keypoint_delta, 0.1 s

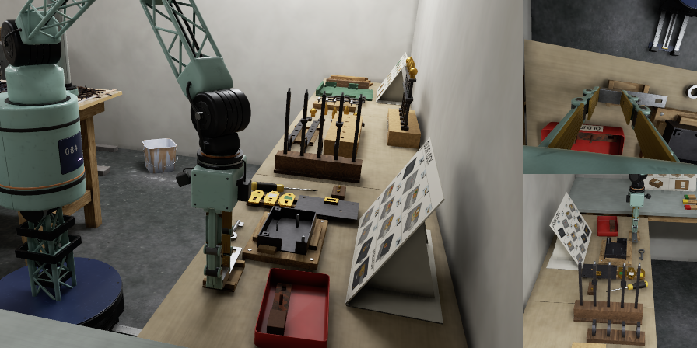R -67 554 884, 0 100 0, 20 0 98, 51. Base. Camera 1362, 1 35 93, 100 -4 0

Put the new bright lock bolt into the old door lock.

R501484501502500509498500490 B500500500
